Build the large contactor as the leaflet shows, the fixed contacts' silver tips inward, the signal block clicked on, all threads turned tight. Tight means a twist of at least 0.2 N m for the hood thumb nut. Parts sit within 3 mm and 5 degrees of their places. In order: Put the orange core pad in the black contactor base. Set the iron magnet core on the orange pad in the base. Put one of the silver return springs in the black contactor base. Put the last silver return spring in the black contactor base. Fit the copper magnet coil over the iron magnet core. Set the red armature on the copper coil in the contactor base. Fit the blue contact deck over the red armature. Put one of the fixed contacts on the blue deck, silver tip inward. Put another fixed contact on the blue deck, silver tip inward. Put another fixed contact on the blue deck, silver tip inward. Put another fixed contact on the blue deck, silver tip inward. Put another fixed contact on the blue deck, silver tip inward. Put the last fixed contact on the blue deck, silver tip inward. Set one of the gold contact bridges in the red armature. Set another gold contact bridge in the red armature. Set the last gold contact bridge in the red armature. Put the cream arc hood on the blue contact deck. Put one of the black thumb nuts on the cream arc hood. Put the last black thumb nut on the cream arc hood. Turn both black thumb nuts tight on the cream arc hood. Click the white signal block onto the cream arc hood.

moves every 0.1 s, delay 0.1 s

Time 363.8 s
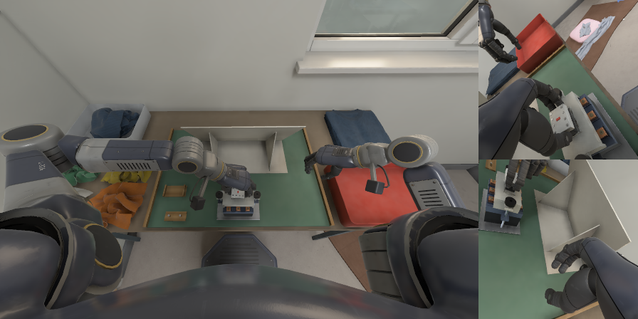C558 R566623311500600500418500557033t515523624i524571625m507571625r490540566l479539560e615599231 L499632297501600501400501502039t515482624i523428625m506427625r490457556l478458550e396571298 E500558

Lt500502500i499497500m500497500
Lt500503500i500496500m500496500
Lt500507499i501493500m500493500r500502504l500502504
Lt500504500i501495500m500495500l500501503
Lt500501500i501498500m500498500r500502507l501502506
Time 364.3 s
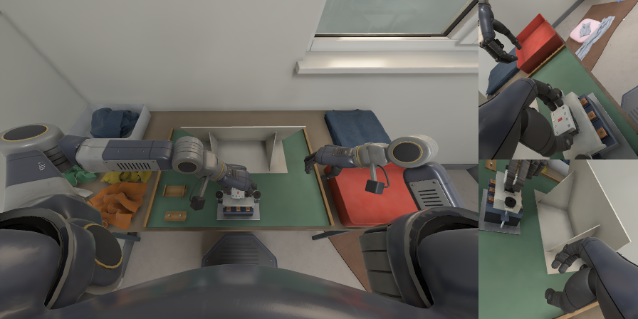C558 R566623311500600500418500557033t515523624i524571625m507571625r490540566l479539560e615599231 L499632297501600501400501502052t514488624i523421625m506420625r490458557l478459552e396571298 E500558

Lr500500504
Lr500500503l500500503
L499496499r500500502l500500502
L500491499r500500502l500500502
L500489499r500500502
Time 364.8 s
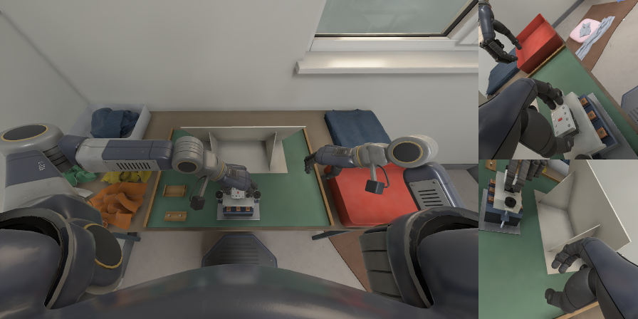C558 R566623311500600500418500557033t515523624i524571625m507571625r490540566l479539560e615599231 L499631297501600501400501502052t514487624i524420625m506420625r490459563l478460558e396570298 E500558

L500491499r500500502e501492502
L500495499
L500498499r500501501l501501501
hold
Lt501495500i500504500m500504500
Lt501488500i500512500m500511500
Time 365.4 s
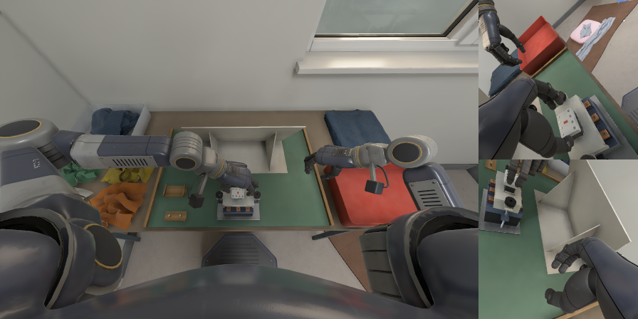C558 R566624311500600500418500557033t515523624i524571625m507571625r490540566l479539560e615599231 L499628297501600501400501502052t515487624i524420625m506420625r490460566l479461560e396568299 E500558

Lt500488500i500512500m500511500
Lt500489500i500512500m500511500
Lt500490500i500512500m500511500
Lt500490500i500505500m500510500
Lt500494500i500505500m500504500
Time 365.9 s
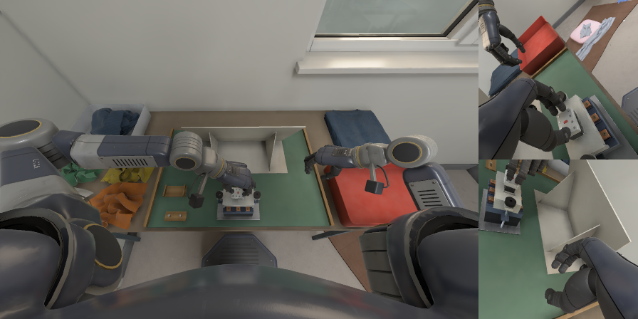C558 R566624311500600500418500557033t515523624i524571625m507571625r490540566l479539560e615599231 L499628297501600501400501502019t515471624i524438625m506436625r490460566l479461560e396568299 E500558

Li500503500m500504500
Lt500497499i499502500m500501500
Lt502484494i498508497m500509497r500500498l500499498
Lt500495499i499503499m500502499r500499500l500499500
Lt501485495i499508497m500507497r500499498l500499498
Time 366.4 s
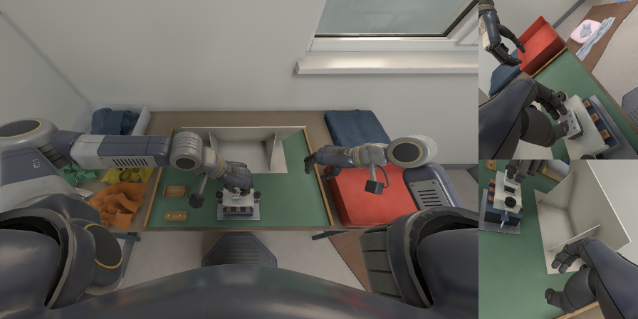C558 R566624311500600500418500557033t515523624i524571625m507571625r490540566l479539560e615599231 L499628297501600501400501502000t516459622i523444624m506444624r490460565l479461559e396568299 E500558

Lt499508503i501497502m500496502r500500501l500500501
Lt500497499i500501500m500502500r500500499l500501500
Lt499509503i501496501m500496502r500501501l500501501
Lr500500501
L499503499
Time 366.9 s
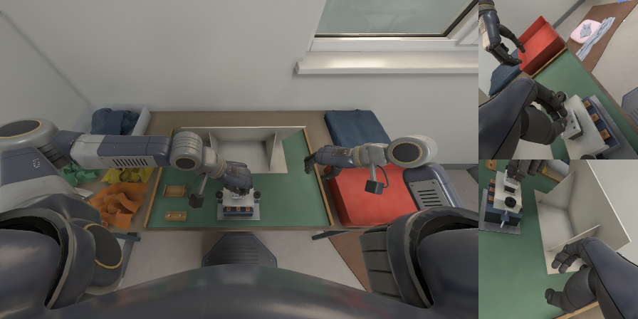C558 R566624311500600500418500557033t515523624i524571625m507571625r490540566l479539560e615599231 L499628297501600501400501502001t515460623i523444625m506444624r490460565l479461559e396568299 E500558

L499507499501500500500
L499508499
L499511499
L499514500
L499516500
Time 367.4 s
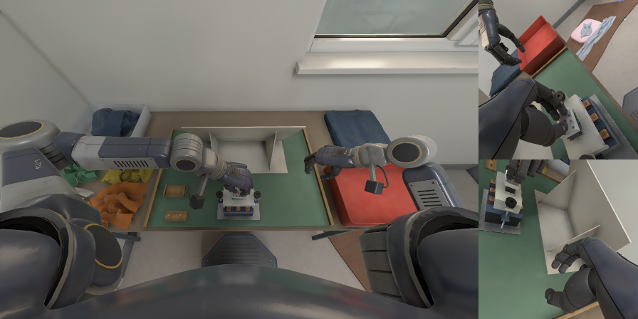C558 R566624312500600500418500557033t515523624i524571625m507571625r490540566l479539560e615599232 L500629298501600502400501502007t514464624i524442625m506442625r490460566l478461559e396569299 E500558

L499517500t501501501
Lt502502501
L499513501
L499507501
L500502500t503502502
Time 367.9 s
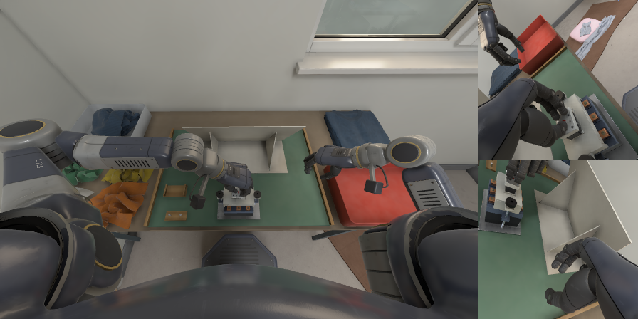C558 R566624312500600500418500557033t515523624i524571625m507571625r490540566l479539560e615599232 L500629298500600502400500502006t514463623i524442625m506442625r490460566l478461559e397569300 E500558

L500497499t502503502
L499496498
hold
Lt499499499
hold
